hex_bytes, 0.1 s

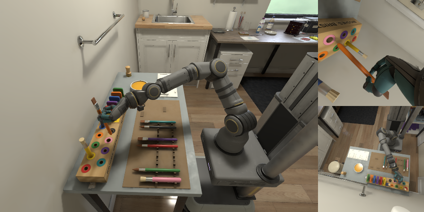R -218 390 389, -97 21 12, -13 -2 -99, 2, tips 15 28 90, 15 47 91, 5 38 53. Base. Camera 577, 1 66 75, 100 -1 0

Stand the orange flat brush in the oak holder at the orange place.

7F47F689382779D7F7FFF800800800800800800800800800800800800
